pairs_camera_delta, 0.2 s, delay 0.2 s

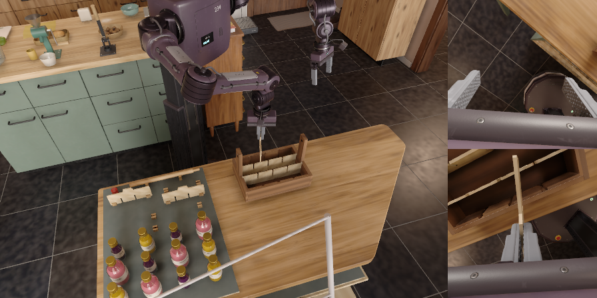R 151 -54 1325, 4 70 71, -100 -1 7, 3. L 425 -318 1392, 17 77 62, -66 55 -50, 110. Base. Camera 1070, -5 -70 -71

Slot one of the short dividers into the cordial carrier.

R: position x=+77 y=+35 z=-42 rotation rx=-0.6 ry=-9.6 rz=-10.4 grip=-3 | L: position x=+0 y=+0 z=+0 | base forward=+0 left=+0 turn_left=+0.0
